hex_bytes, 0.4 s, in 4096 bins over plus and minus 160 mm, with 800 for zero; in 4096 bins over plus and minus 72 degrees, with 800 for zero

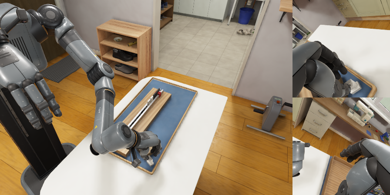R -245 305 337, 0 100 0, 76 0 -65, 96, tips 17 -13 122, 29 106 123, 6 107 125, -18 107 121. L 18 671 441, 5 100 5, -80 7 -59, 18, tips 16 -29 124, 25 -64 125, 6 -64 125, -13 -40 67. Base. Camera 1541, 0 65 76, 100 0 0

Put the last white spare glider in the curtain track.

8008008008008008000008008008008008008008008008008008008007F38058BC8007FE7E8CF3800800800800800800800800800800800800800800800
